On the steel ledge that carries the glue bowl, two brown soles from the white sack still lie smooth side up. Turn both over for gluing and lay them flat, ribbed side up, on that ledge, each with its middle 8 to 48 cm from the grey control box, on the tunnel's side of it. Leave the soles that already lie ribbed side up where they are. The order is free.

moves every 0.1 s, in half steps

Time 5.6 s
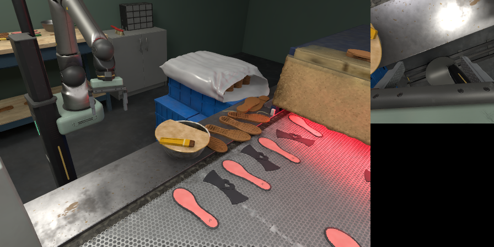C532 R433621461503598481411494455110e376520529

hold
B503500500
B511500500
B522500500
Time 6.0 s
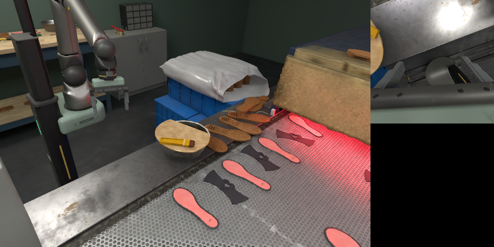C532 R435621463503598481411494455110e378520531

B534499499
B543499499
B551500499
B557499499
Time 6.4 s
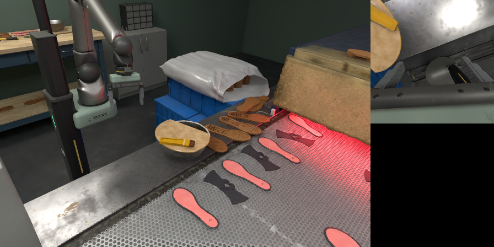C532 R449621476503598481411494455110e391520543

B562499499
B565500499
B566499499
B564499499
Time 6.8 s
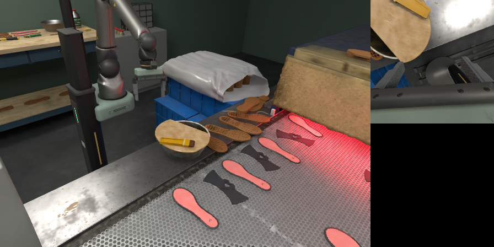C532 R471621495503598481411494455110e412520561

B561500499
B556499500
B549499500
B541500499
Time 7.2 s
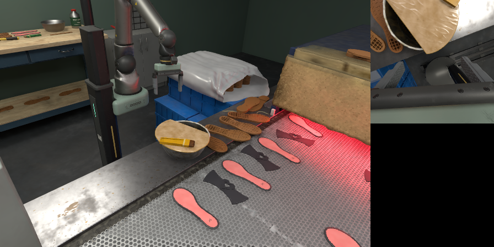C532 R488621511502598481411494456110e431520578

B531500499
B521500500
B510500500
hold
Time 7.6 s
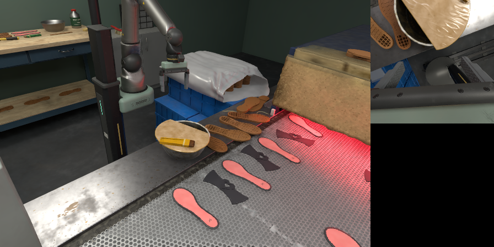C532 R494621516502598481411494456110e438520585

hold
hold
hold
hold
R517504501500504494500
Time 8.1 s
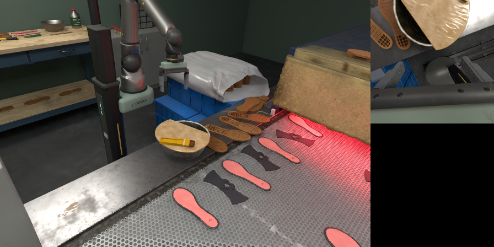C532 R494621515503598481411494456110e438520585

R537506504499508487500
R555510507498510483500
R566512507499514479497
R582516506501518475500
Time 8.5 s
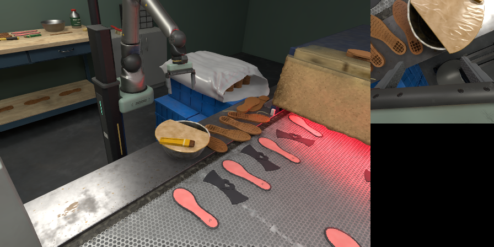C532 R505623517513597480407505463107e441520583

R589516508503520470500
R593516510504520469500
R593516512506520471497
R594516517510522472500
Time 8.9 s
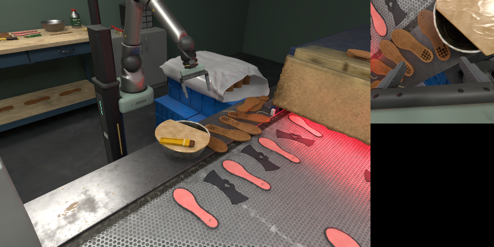C532 R525627519531593480406526478104e448522578

R593516521514522474500
R588518525518522475500
R585520531522522480497
R579520536526520484500
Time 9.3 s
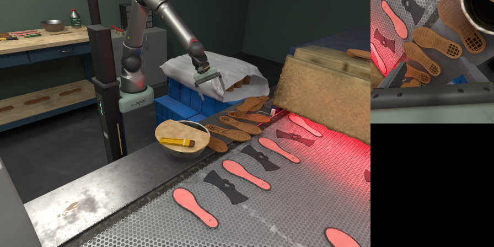C532 R544631524543589485410544499101e457526572

R576518539529518487500
R569518543531516493500
R562518547534514496497
R555518548535512500500
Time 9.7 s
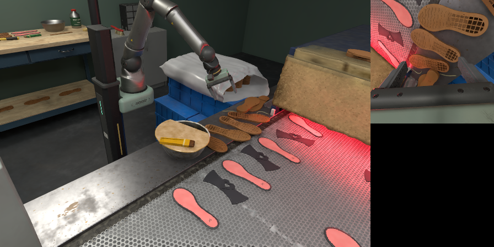C532 R560635534548588501414546522098e465531565

R550516549535510503500
R549516550534508507500
R547518552535508509497
R547520554535508509500
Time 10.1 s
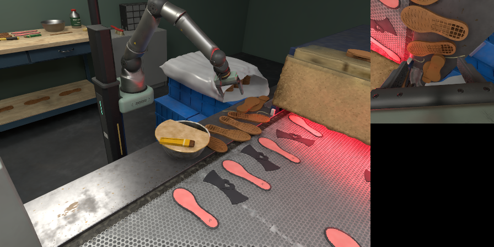C532 R571639545544587521414534539095e475537560

R549524556534508510500
R550532560534508510500
R552544566535508509500
R551556564531510507500
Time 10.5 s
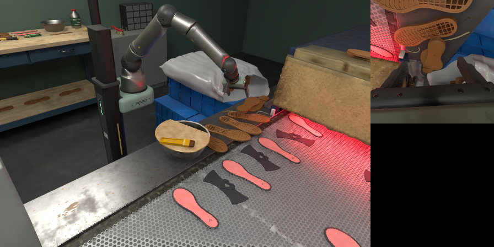C532 R582646558539582541415515551095e486548555

R550562563527510505500
R543560556522510504500
R533552545517508504500
R523542534511506500500
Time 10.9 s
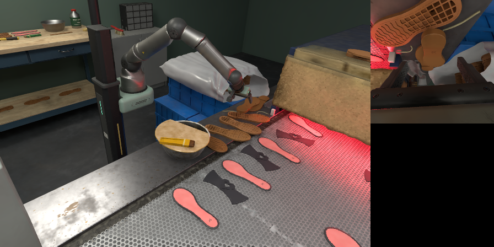C532 R591659570539576552419502558095e496560553

R516530523508506500500
R508514512
R504504504
hold
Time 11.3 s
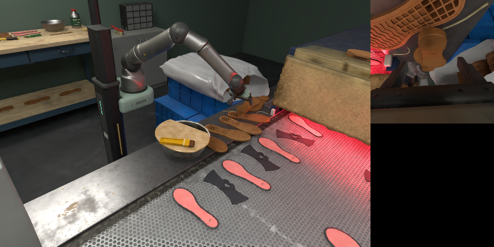C532 R594663574541574553420500560095e499564552

hold
hold
hold
R499500499
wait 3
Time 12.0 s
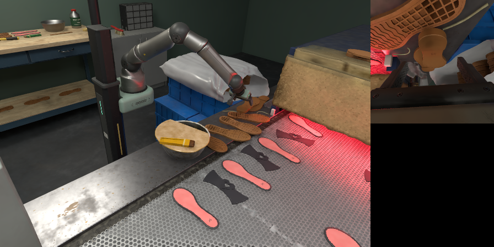C532 R594663574541574553420500560095e498564552

R503512503500500500497
R505526509500500500493
R508538514
R511544517500500500496
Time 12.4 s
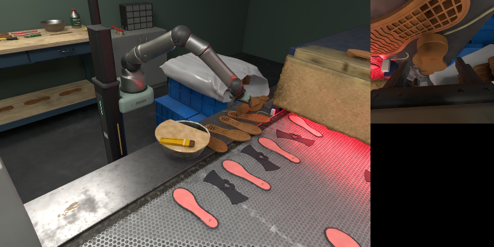C532 R595669576540574553420500560084e501567551

R511544517
R511536517
R508526512
R505518509
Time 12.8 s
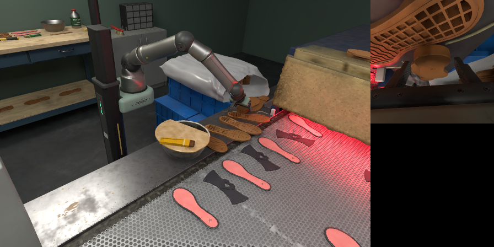C532 R597676579540574553420500560084e504573552

R504508504
R501502501499500501497
hold
hold
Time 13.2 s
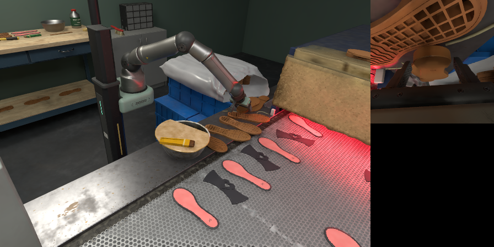C532 R597677579540575553420500560081e505574552

hold
R500500500500500500493
hold
R500500500500500500493
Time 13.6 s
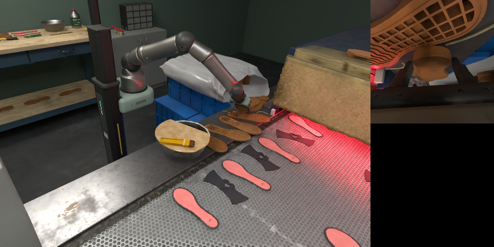C532 R597677579540575553420500560067e505574552

hold
R500500500500500500493
hold
R500500500500500500493
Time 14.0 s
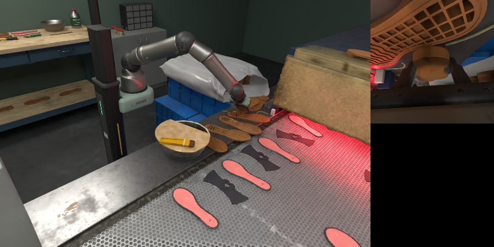C532 R597677579540575553420500560062e505574552

hold
R499494499500500500493
R497482497
R496464496500500500493
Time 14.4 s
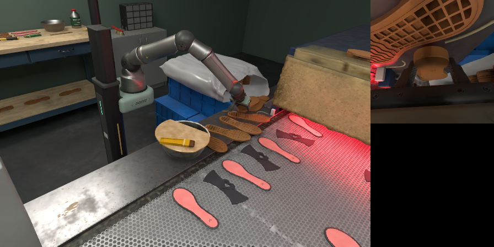C532 R597675579540575553420500561060e504573552

R495448494
R495440491501500499500
R493436490
R493440493
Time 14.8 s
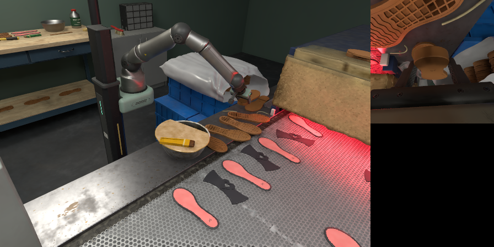C532 R595661577540575553420500560059e500565554

R495450494
R497468494
hold
hold
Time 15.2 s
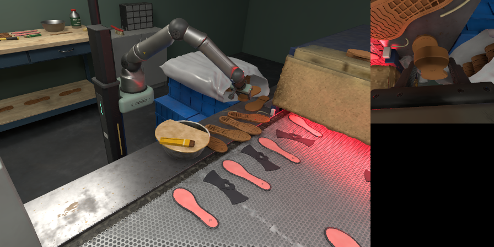C532 R595656576540575553420500560060e497560555

hold
R495490483496504498500
R489480464492508497500
R481468444489510497500
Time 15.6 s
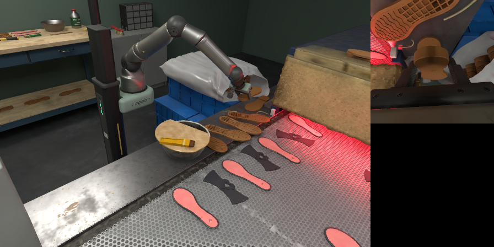C532 R593653571543576548423504564060e495557555

R477464431486512497500
R472456417482516495500
R470452405478518493500
R467450402476516495500
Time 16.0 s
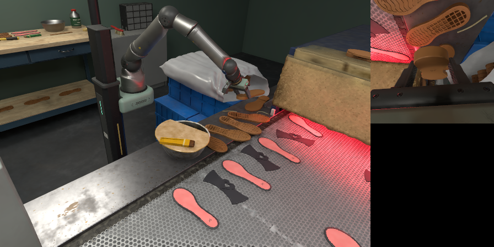C532 R587643552551581530431517571060e486548556

R465450402478516496500
R462452405478516496500
R459454405476514498500
R455456403477512499500
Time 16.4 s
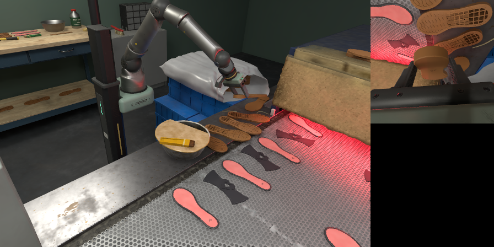C532 R578633530555583509440531574059e477539559

R450458404477510499500
R447460407477510499500
R443462408479510501500
R440466408480508502500
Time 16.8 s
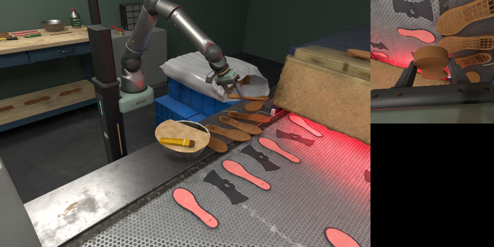C532 R566625510554584491445543572059e469534561

R437468411480506505500
R433470412481506506500
R431472414481506506500
R429474413483504508500
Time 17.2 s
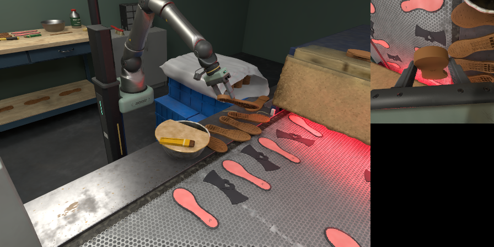C532 R551618490549584477446550567059e464531561

R426476416483504508500
R424478417484504509500
R423478419484504509500
R424480420484504509500
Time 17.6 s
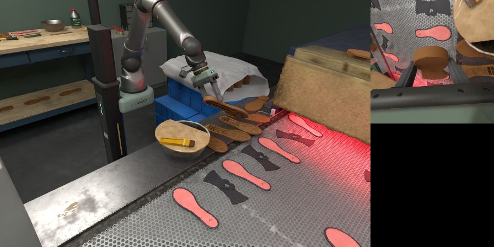C532 R534614472542584466444554562059e459530560

R423480419485502511500
R421482420484502512500
R418484420485504514500
R418486423485502516500
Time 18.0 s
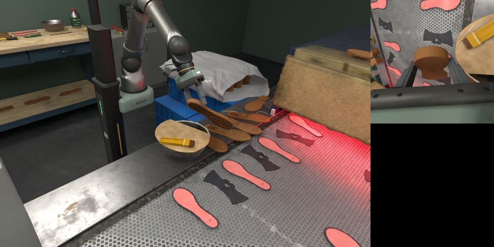C532 R516610454533583456439555557059e456531556

R416490423485502516500
R411492424486504518500
R411494427486504521500
R412496428488502522500e508514479
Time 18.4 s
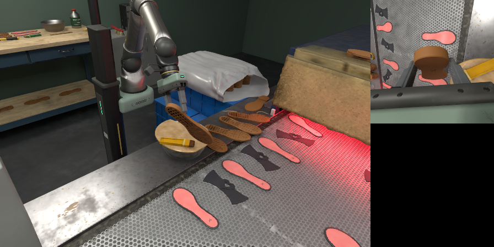C532 R497608438519582446432550553059e455533551

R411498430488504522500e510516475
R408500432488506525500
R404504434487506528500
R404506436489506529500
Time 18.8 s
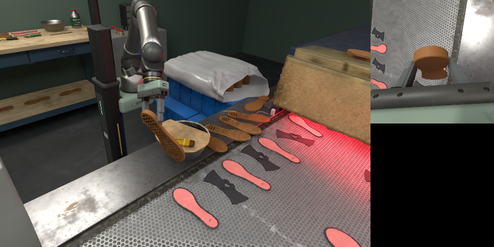C532 R476609423501579439424540551059e457537545

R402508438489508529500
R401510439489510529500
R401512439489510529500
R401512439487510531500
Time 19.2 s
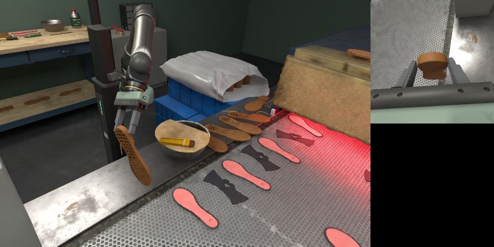C532 R454611409479572434420527554053e460545536

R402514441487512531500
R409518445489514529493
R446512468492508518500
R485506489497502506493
